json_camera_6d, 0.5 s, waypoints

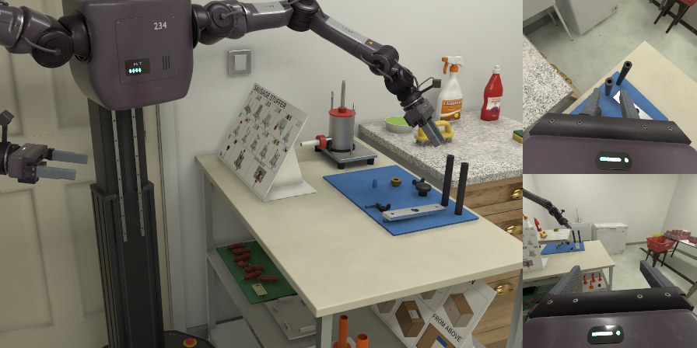R -386 -16 1288, 99 12 10, 7 28 -96, 110. L 517 -100 1811, 55 83 4, -46 34 -82, 36. Base. Camera 821, 0 -92 -39
{"right": {"position": [-0.386, -0.016, 1.288], "rotation": [0.139, -0.953, -0.267, 0.067, 0.279, -0.958], "gripper": 0.110}, "left": {"position": [0.517, -0.100, 1.811], "rotation": [0.695, -0.438, -0.569, -0.457, 0.342, -0.821], "gripper": 0.036}, "base": [0.000, 0.000, 0.000]}

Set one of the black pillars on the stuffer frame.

{"right": {"position": [-0.387, -0.016, 1.288], "rotation": [0.138, -0.953, -0.269, 0.067, 0.280, -0.958], "gripper": 0.110}, "left": {"position": [0.530, -0.095, 1.806], "rotation": [0.693, -0.442, -0.570, -0.455, 0.346, -0.821], "gripper": 0.036}, "base": [0.000, 0.000, 0.000]}
